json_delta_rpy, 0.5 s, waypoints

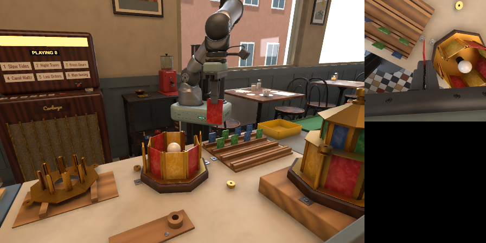R 447 287 226, 0 0 -100, 100 -1 0, 2. Base. Camera 1059 485 362, -84 -45 -32, -46 89 -2

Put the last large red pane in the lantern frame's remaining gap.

{"arm": {"position": {"x": 52.0, "y": -70.6, "z": -9.2}, "rotation": {"roll": -0.1, "pitch": -0.2, "yaw": -13.3}, "grip": 0.00}}
